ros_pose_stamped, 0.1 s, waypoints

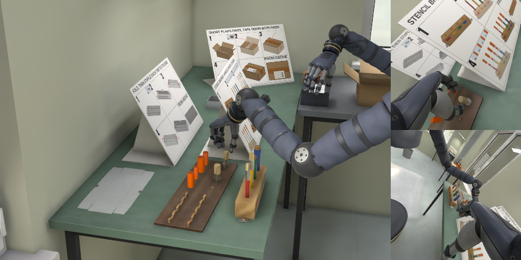R 370 -301 1023, 6 20 -98, 28 94 21, 96, tips 15 -12 123, 21 106 124, 4 106 125, -13 107 122, -28 104 102. L 634 -27 883, 0 0 -100, -87 50 0, 33, tips 15 -23 124, 24 -70 125, 6 -71 125, -10 -40 66, -22 -39 59. Base. Camera 175 1544 1618, 31 -87 -38, -94 -34 0
right_pose: {position: {x: 0.3699, y: -0.3009, z: 1.0232}, orientation: {x: 0.142, y: 0.984, z: 0.102, w: 0.017}}
right_gripper: {position: 0.0960}
right_thumb: {thumb_x: 0.0149, thumb_y: -0.0120, thumb_z: 0.1231}
right_index: {index_x: 0.0211, index_y: 0.1057, index_z: 0.1242}
right_middle: {middle_x: 0.0040, middle_y: 0.1063, middle_z: 0.1253}
right_ring: {ring_x: -0.0125, ring_y: 0.1067, ring_z: 0.1216}
right_little: {little_x: -0.0282, little_y: 0.1044, little_z: 0.1022}
left_pose: {position: {x: 0.6340, y: -0.0273, z: 0.8829}, orientation: {x: -0.501, y: 0.866, z: 0.000, w: 0.000}}
left_gripper: {position: 0.0326}
left_thumb: {thumb_x: 0.0150, thumb_y: -0.0228, thumb_z: 0.1242}
left_index: {index_x: 0.0235, index_y: -0.0703, index_z: 0.1252}
left_middle: {middle_x: 0.0063, middle_y: -0.0706, middle_z: 0.1248}
left_ring: {ring_x: -0.0101, ring_y: -0.0404, ring_z: 0.0658}
left_little: {little_x: -0.0218, little_y: -0.0389, little_z: 0.0591}
base: {forward: 0.0000, left: 0.0000, turn_left: 0.000}

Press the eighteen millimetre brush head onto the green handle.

right_pose: {position: {x: 0.3701, y: -0.3004, z: 1.0233}, orientation: {x: 0.146, y: 0.984, z: 0.103, w: 0.017}}
left_pose: {position: {x: 0.6338, y: -0.0260, z: 0.8452}, orientation: {x: -0.501, y: 0.866, z: 0.000, w: 0.001}}
left_thumb: {thumb_x: 0.0150, thumb_y: -0.0226, thumb_z: 0.1242}
left_middle: {middle_x: 0.0063, middle_y: -0.0698, middle_z: 0.1247}
left_ring: {ring_x: -0.0101, ring_y: -0.0401, ring_z: 0.0655}
left_little: {little_x: -0.0213, little_y: -0.0389, little_z: 0.0583}
